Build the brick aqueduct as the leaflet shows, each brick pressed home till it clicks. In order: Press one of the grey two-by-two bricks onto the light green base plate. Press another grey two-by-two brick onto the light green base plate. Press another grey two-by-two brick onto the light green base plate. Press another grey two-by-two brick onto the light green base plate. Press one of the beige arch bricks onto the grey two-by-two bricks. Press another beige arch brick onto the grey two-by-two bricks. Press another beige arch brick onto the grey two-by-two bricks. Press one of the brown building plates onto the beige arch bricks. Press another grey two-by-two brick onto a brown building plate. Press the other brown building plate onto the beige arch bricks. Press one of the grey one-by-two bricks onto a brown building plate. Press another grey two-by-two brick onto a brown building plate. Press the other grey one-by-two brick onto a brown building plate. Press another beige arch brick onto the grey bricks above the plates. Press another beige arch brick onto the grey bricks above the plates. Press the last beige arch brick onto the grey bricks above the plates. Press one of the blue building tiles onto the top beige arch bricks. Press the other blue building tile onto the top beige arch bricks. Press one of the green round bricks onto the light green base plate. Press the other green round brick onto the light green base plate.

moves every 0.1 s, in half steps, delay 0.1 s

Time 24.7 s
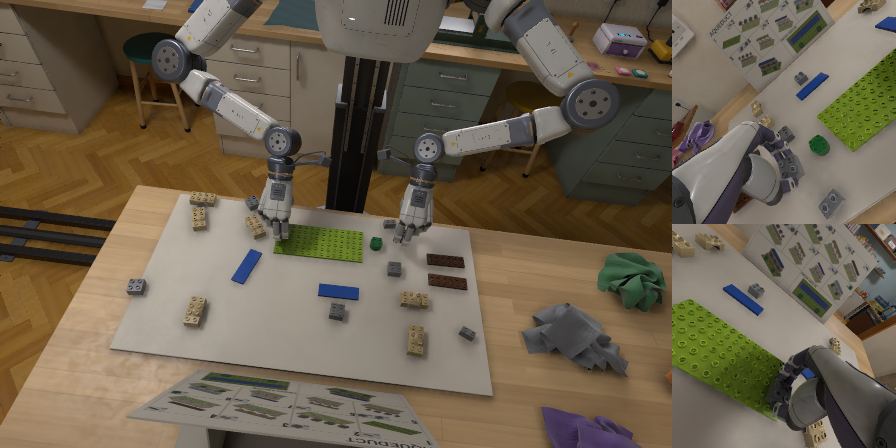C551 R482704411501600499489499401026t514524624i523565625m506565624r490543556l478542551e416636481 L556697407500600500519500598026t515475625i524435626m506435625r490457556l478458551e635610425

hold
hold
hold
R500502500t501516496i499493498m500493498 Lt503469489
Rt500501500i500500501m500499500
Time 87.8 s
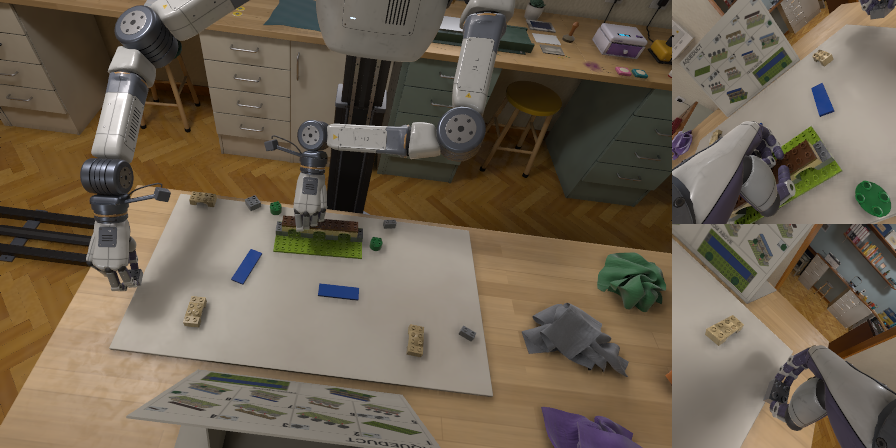C551 R403696368500600500504500400026t515524624i524564626m506566625r490543556l478542551e406615466 L493698413498600499505501600003t517465603i519439604m506456574r490460566l479461560e575631422

L503544503t501494501i501507502m500500497
Lt501493501i501507502m500500497r500500497l501499497
L502538505t501494501m500500497r500500497
L501512503m500500497l500500498
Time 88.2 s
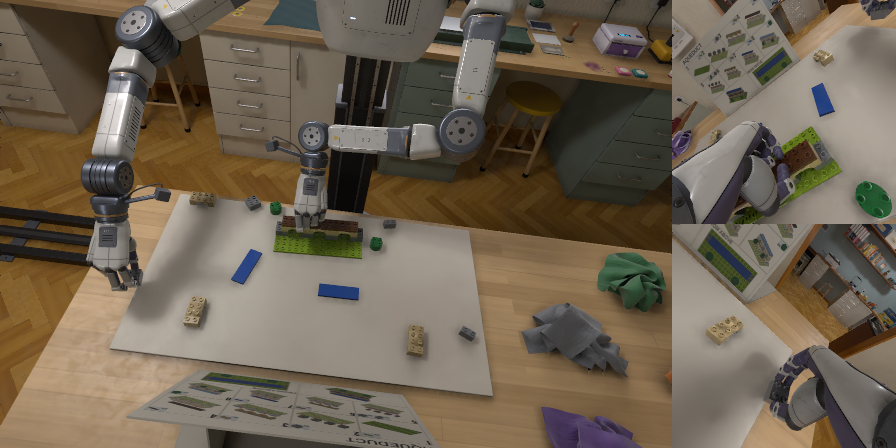C551 R404696368500600500504500400026t515524624i524564626m506566625r490543556l478542551e406615466 L494699412497600499504502600000t518463601i519440602m506456571r491460563l479461556e575632423

L500482504t500500503i500503503m500500497r500500497l500500498
L499478506t499502503i499501504m500500497l500500498
Rt505530490 L500484504t499509504i498494505m500500506r499500505l500501504
Ll500501505
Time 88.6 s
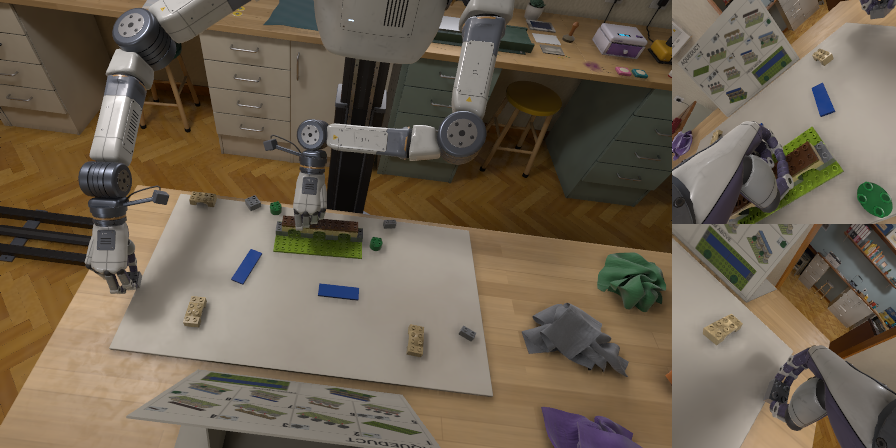C551 R403697368500600500504500400026t515524624i524564626m506566625r490543556l478542551e406615467 L493697412500600501505499600000t518459603i519444604m506456567r491460559l479460554e576632422

Li499496502
L499500497r500500502l500500502
Lm500500501r500499502
hold
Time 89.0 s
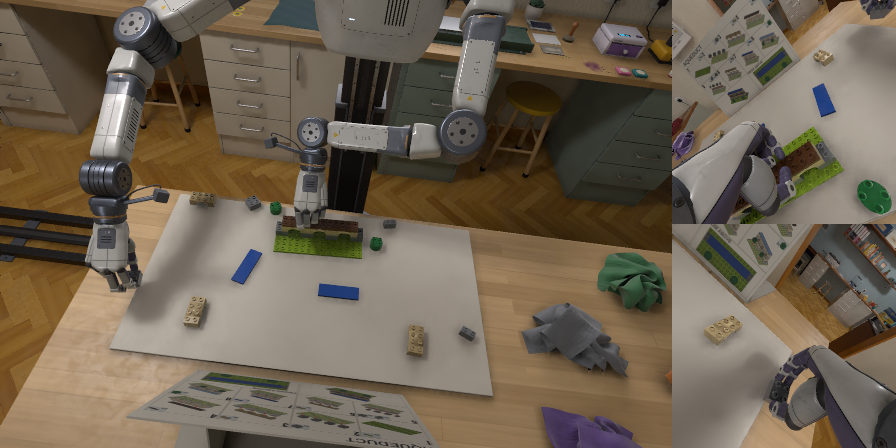C551 R403696368500600500504500400026t516524624i524564626m506566625r490543556l478542551e406615467 L494696413500600500505500600004t518466606i518438608m506456573r490460565l479461559e576631422

hold
L500500500
hold
hold
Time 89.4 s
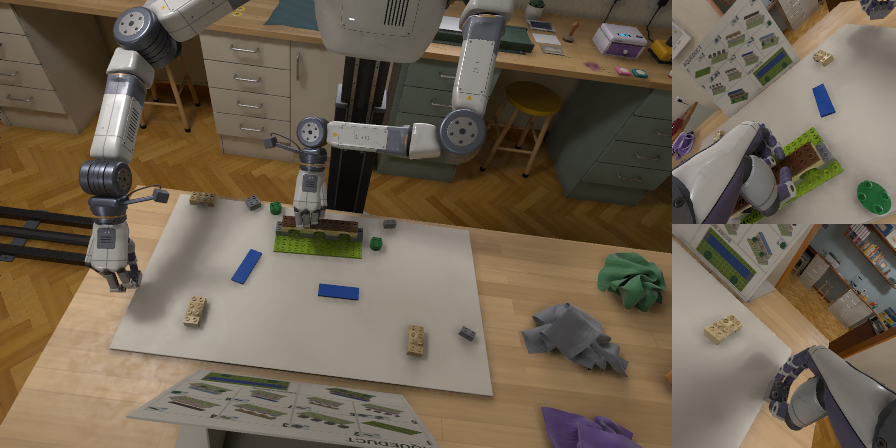C551 R403696368500600500504500400026t516524624i524564626m506566625r490543556l478542551e406615467 L494696413500600500505500600005t518467606i518438608m507456574r490460567l478461559e576631422

R516498507500492500500 L513490501500498500500t499512500i499489499
R536496517500484500500 L529482504t499514500i499487499
R561492530500474500500 L559480510500496500500t499509499e552492488
R579490538500466500500 L586486515500494500500t499505500i499496500e573492489
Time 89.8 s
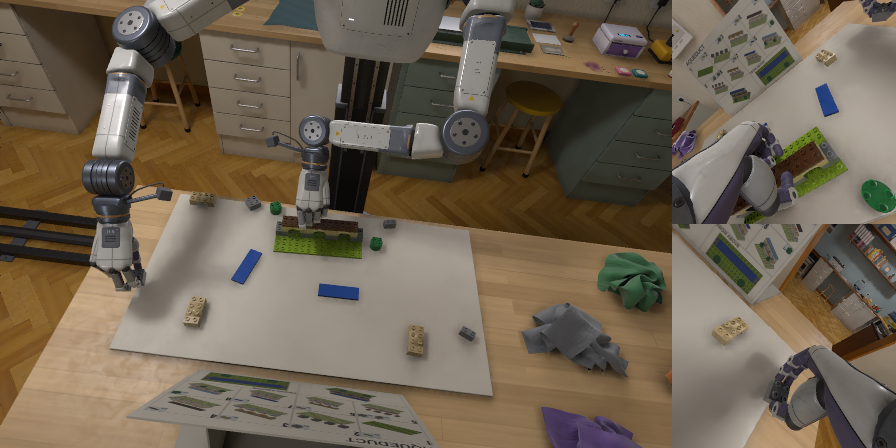C551 R406696369500600500509500400026t516524624i524564626m506566625r490543556l478542551e405614468 L496694413500600500504500600018t517476606i517430607m507456574r490460567l478461559e578631421

R594488545500460500500 L602488518500492500500e587494493
R600486546501456498500 L608490519500492500500e595494499
R601488548501456498500 L611490518500492500500e598490503
R600488546501456498500 L611490518500492500500e598484507
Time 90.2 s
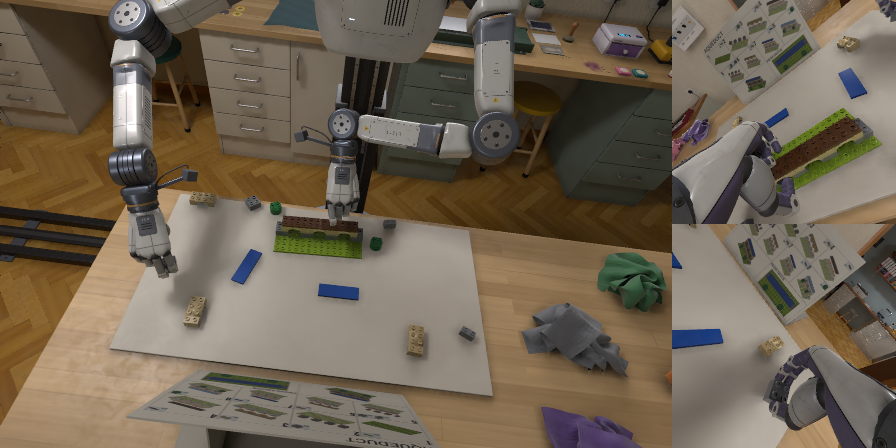C551 R424694378499600500535500406026t516524624i524564626m506566625r490543556l478542551e402612473 L515691416500600500499500600025t516481606i516426607m507456574r490460567l478461559e595629420

R600488546501456498500 L611490518501492498500
R600486546501456498500 L608490519501494498500
R599488548503458499500 L604494519500494500500e594478525
R599488548502458501500 L594498516500494500500e585474526
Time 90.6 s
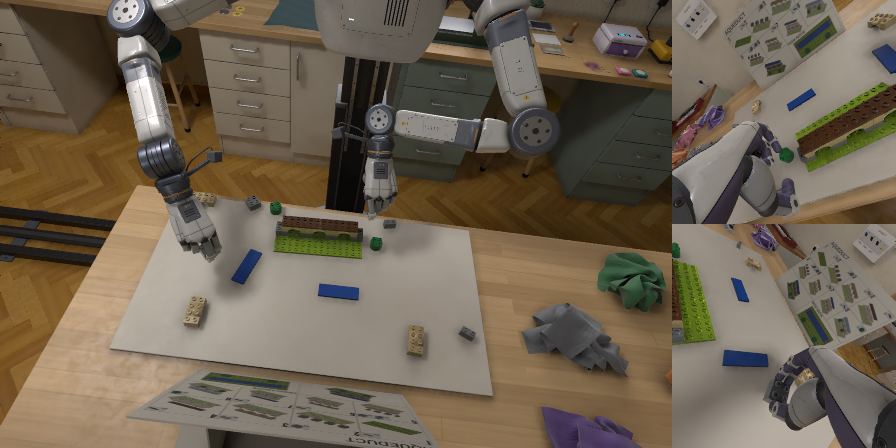C551 R444691387500600500562500421026t516524624i524564626m506566625r490543556l478542551e401612475 L537689420500600500494500600025t516481606i516426607m507456574r490460567l478461559e615626423

R600488546500458500500 L568510511501494498500e558484522
R600488546501458498500 L537520506e530496516
R598488545501456498500 L514518502
R598488545501456498500
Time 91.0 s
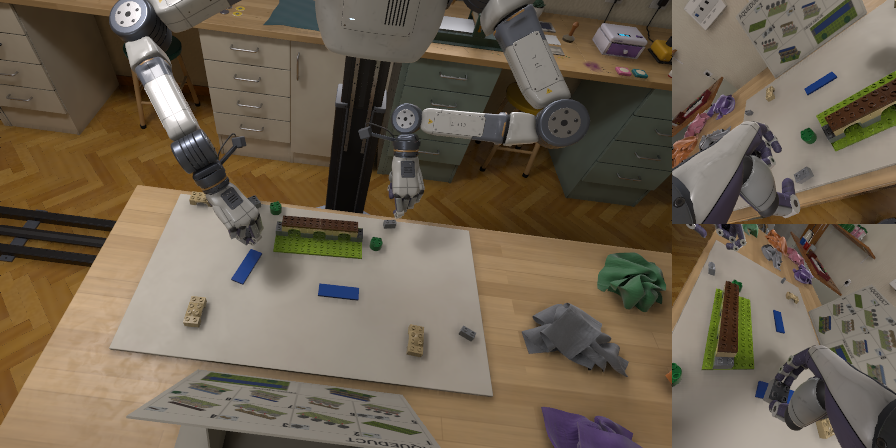C551 R464689397499600500582500442026t516524624i524564626m506566625r490543556l478542551e402613473 L552690422500600500490500600025t516481606i516426607m507456574r490460567l478461559e628623427

R598488545501458498500
R599488548503458499500
R596490544502458501500e528518458
R585496539500462500500e530516459
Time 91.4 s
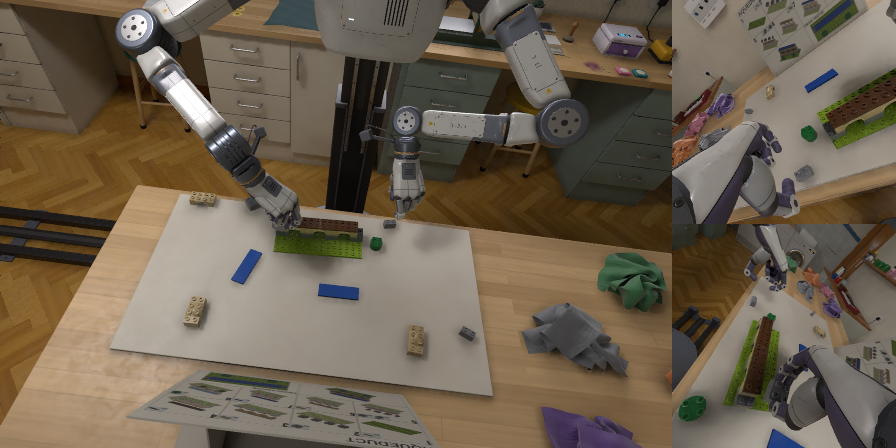C551 R484686406500600501595500470026t516524624i524564626m506566625r490543556l478542551e406617468 L552691422500600500490500600025t516481606i516426607m507456574r490460567l478461559e628623428

R562508528500472500500
R535518516501486498500
R513516506501494498500
R503508503
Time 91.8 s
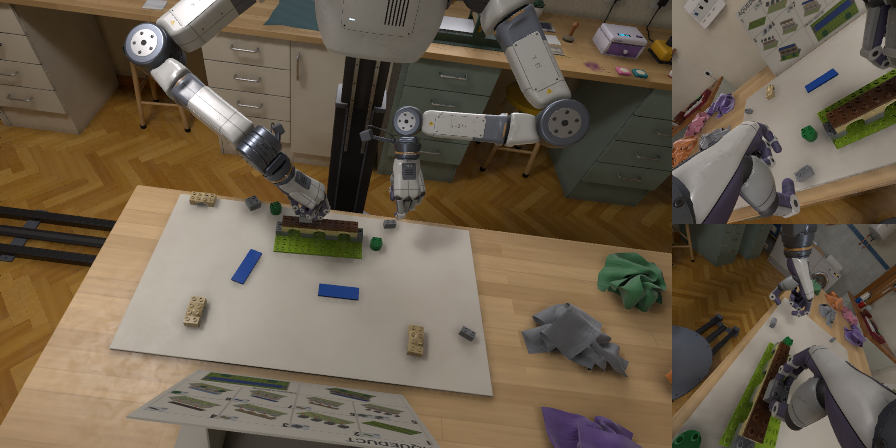C551 R497687412500600501599500489026t516524624i524564626m506566625r490543556l478542551e411620462 L552691422500600500490500600025t516481606i516426607m507456574r490460567l478461559e628623428

R500502500500500500500
R500500500
hold
hold
hold
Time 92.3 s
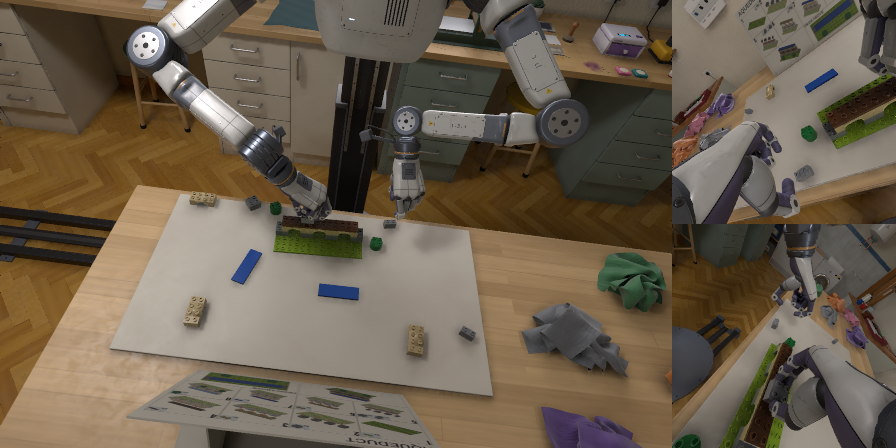C551 R498688413500600501600500490026t516524624i524564626m506566625r490543556l478542551e412621461 L552691422500600500490500600025t516481606i516426607m507456574r490460567l478461559e628623428

L502500501
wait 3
Lt501500501i500499502m500500501
Lt501504508i500492510m499499511
Lt501514516i503481517m498491532
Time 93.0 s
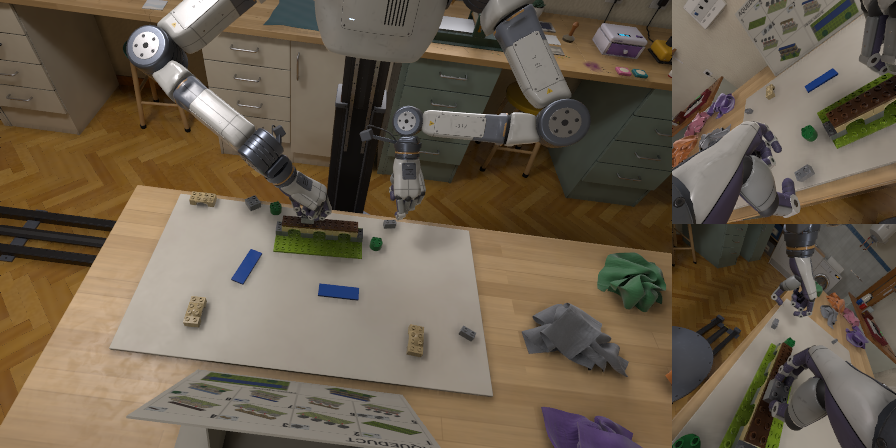C551 R498688412500600501600500490026t516524624i524564626m506566625r490543556l478542551e412621461 L552691423500600500490500600026t516481607i516425609m506456575r490460567l478461559e628623428

Lt499524515i503474513m499462546
Lt498524508i505479505m501441537
Lt500516502i506490500m502456518
Lt499506499m501475501
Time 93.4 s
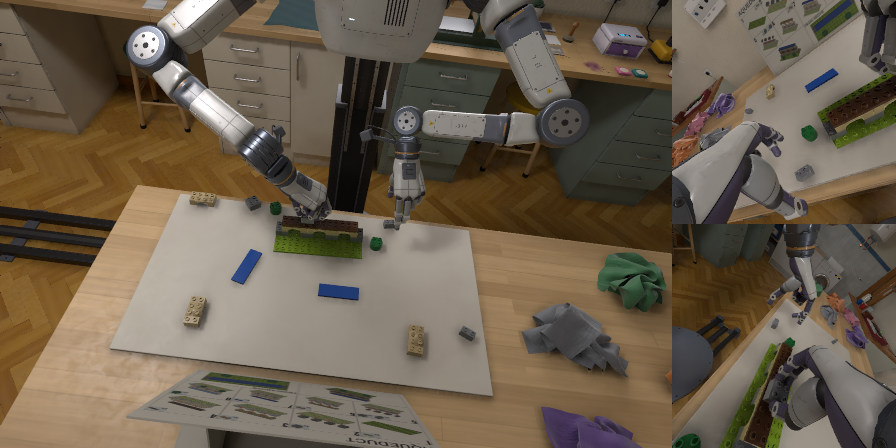C551 R498688412500600501600500490026t516524624i524564626m506566625r490543556l478542551e412621461 L553691423500600500490500600095t516509624i522394624m506404627r490460567l478461559e628623428

Lt499503499m500489499
Ri497482494m499488496 Lm500493499
hold
Lt500501500
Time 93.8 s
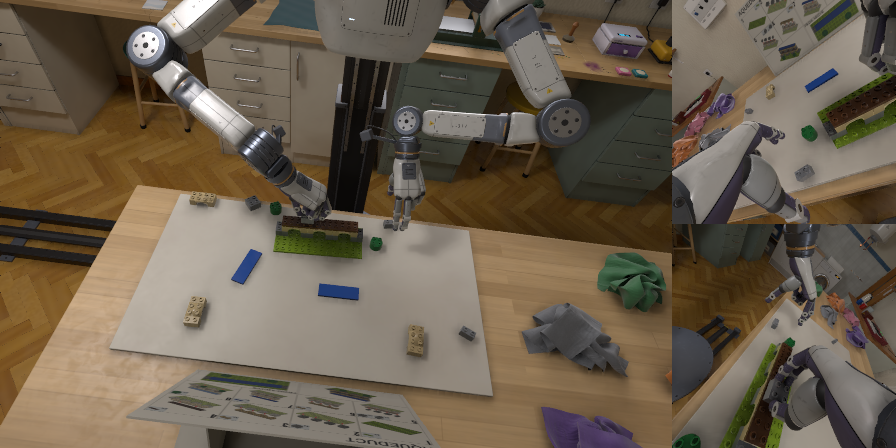C551 R498688412500600501600500490026t516524624i525564626m506566625r490543556l478542551e412621461 L553691423500600500490500600096t515512623i524395624m506394625r490460567l478461559e628623428

hold
hold
R499508497498500499500 L500502500t500488502i500512501m500512500
R500516496496502498500 L500506500
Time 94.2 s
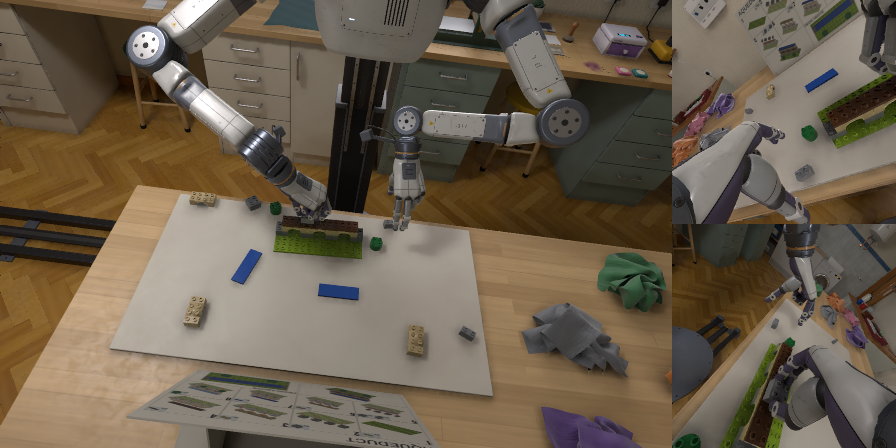C551 R498688412500600501600500490026t516524624i525564626m506566625r490543556l478542551e412621461 L553691422500600500490500600096t515512623i524395625m506394625r490460567l478461559e628623428

R500516500 L499510502t500488501i500512500m500512500
R500510504 L499512502t500490500i500510500m500512500
R498504504 L500512500t500491500i500511500m500512500
R496504500 L500512500t500490500i500511500m500512500
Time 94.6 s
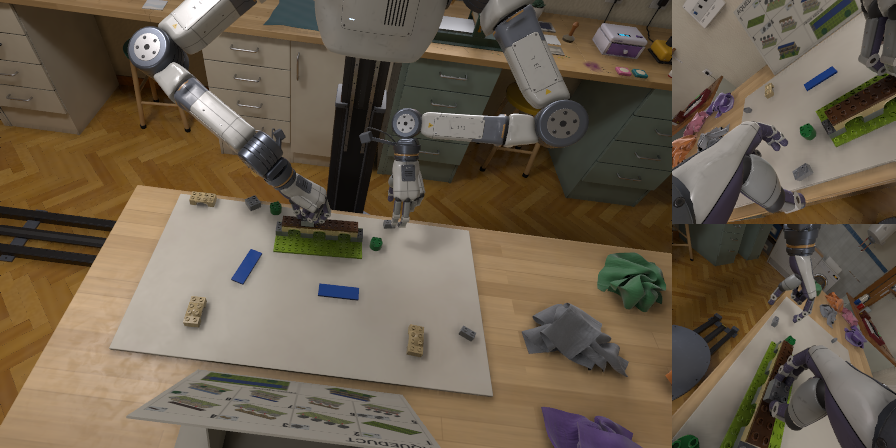C551 R498690412501600499599499489026t515524624i525564626m506566625r490543556l478542551e412622462 L552693423500600500490500600069t515496625i524413626m506412625r490460567l478461559e628624428

R497504497 L500512500t500491500i500511500m500512500
R500502496 L500512500t500491500i500512500m500512500
R503502499 L500510500t500491500i500506500m500505500
Lt500491500i500504500m500504500
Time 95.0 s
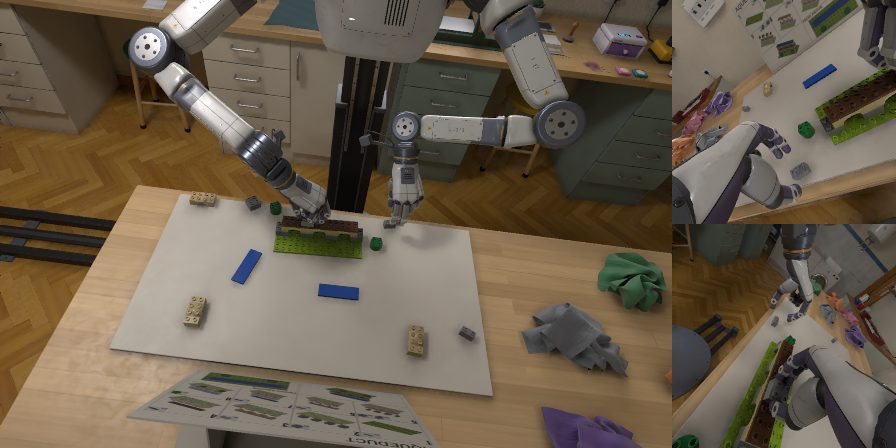C551 R498691412501600499599499489026t516524624i525564626m506566625r490543556l478542551e412622462 L553696423500600500490500600040t515483625i524428626m506428625r490460567l478461559e628625429

R502506501 L500504500t500495499i499505499m500505499r500500499
R499510502 Lt500496500i500501500m500502500
R499518502
R499526502 Lt500499500
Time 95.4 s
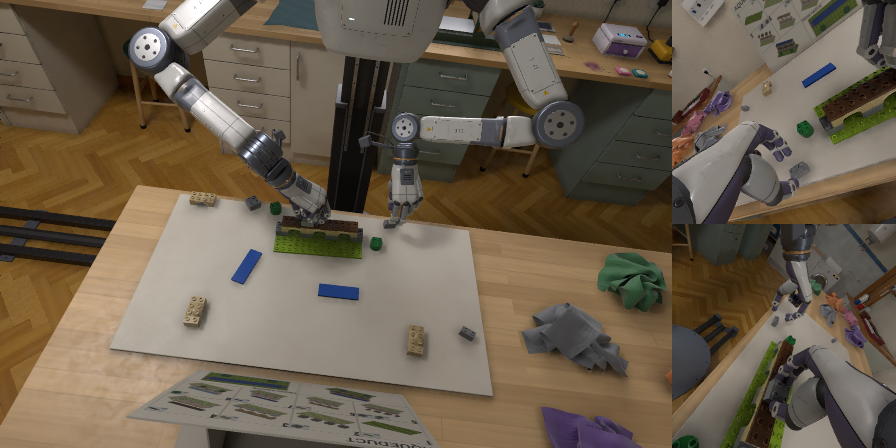C551 R498691412501600499599499489026t516524624i525564626m506566625r490543556l478542551e412622462 L553696423500600500490500600032t515477625i524431625m506431625r490460566l478461559e628625429

L499500497
Rt503531489i497484494m500488495
R498510499
R497502501
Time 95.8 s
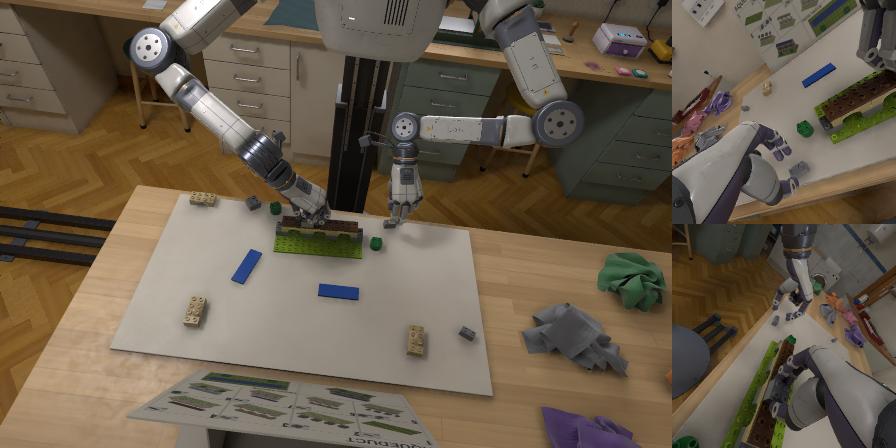C551 R498692412501600499599499489026t515524624i524564625m506565624r490543556l478542551e413623462 L552696423500600500490500600032t515477625i524429626m506430625r490460566l478461559e628625429

hold
R500502500
hold
hold
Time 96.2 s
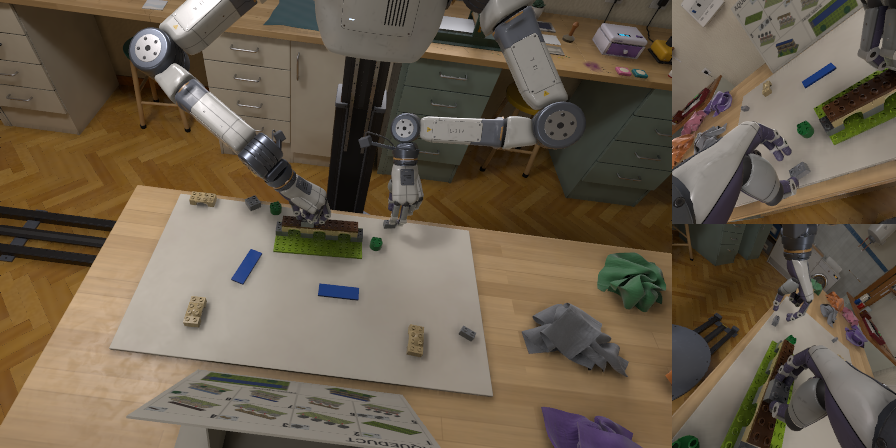C551 R498691412501600499599499489026t515524624i524564626m507565625r490543556l478542551e412622462 L552696423500600500490500600032t515477625i524429626m506430625r490460566l478461559e628625429

hold
Rt501516497i499491498m499494498 L500516500
R500500500t500501500i500500501m500499500 L500532500e493508501
R500498500t500498500i500502500m500502500 L500538500
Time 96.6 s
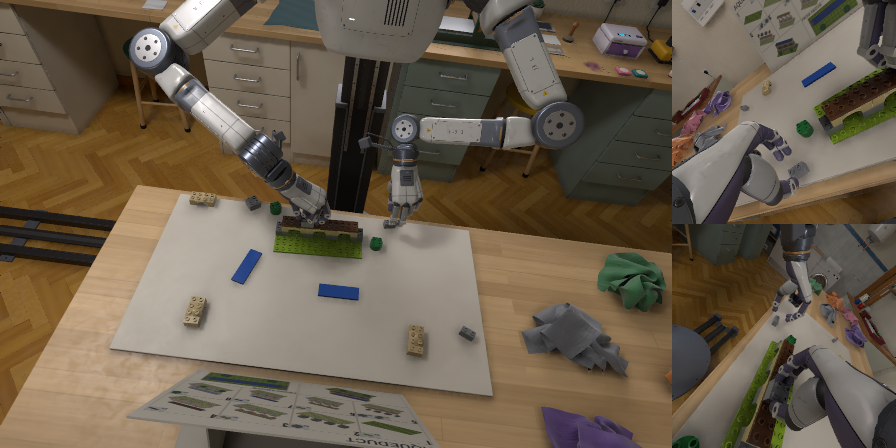C551 R498691412501600499599499489027t515523624i525564626m506566625r490543556l478542551e412622462 L553698423500600500490500600032t515477625i524429626m506430625r490460566l478461559e628625429

R498496499t500496500i500504500m500504500 L499530497
R498482499t500491500i500511499m500510500r500499502l500499501 L500522500
R497464503500502500500t500487500i499518499m500515500r500500504l501498505 L500514500
R478454514500514500500t500492500i499513499m500512500r500499503l500499503
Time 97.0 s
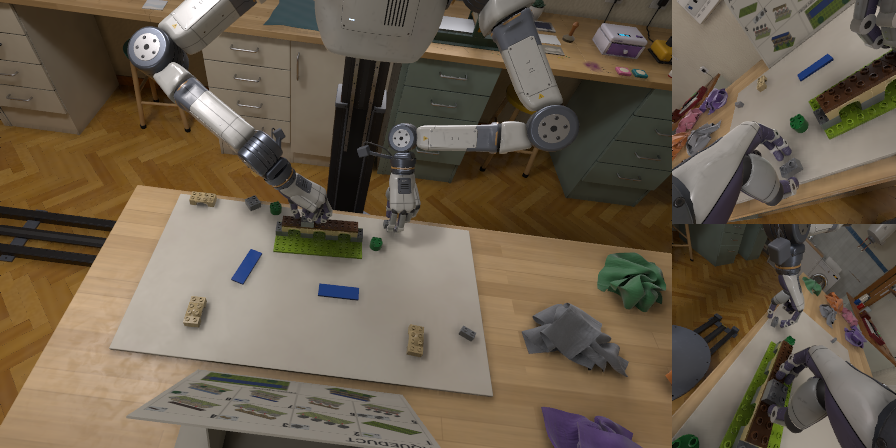C551 R498689412501600499599499489042t515516625i524573626m506574625r490542557l478542551e412622462 L552704422500600500490500600032t515477625i524429626m506430625r490460566l478461559e626627430

R456456528500528500500m500506500r500498506l501498505
R433478542500542500500r500498505l500500503
R420502549500552500500t500501500r500499505
R415516551502556501500r500500502l500500502
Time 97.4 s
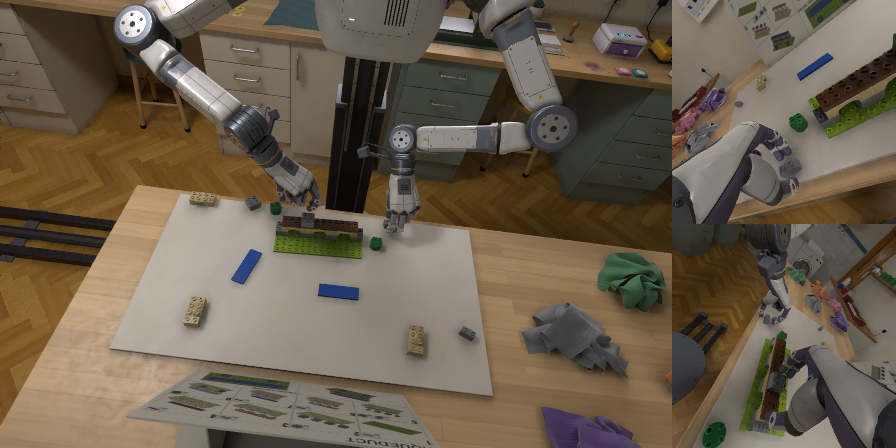C551 R486683419500600499593499463057t515511624i524583625m506582625r490540564l478540557e401613476 L552704423500600500490500600032t515477625i524429626m506430625r490460566l478461559e626628430

R416518549500556500500r500500502
R416520549500556500500
R418522550502554501500
R425530545502550501500l501499501
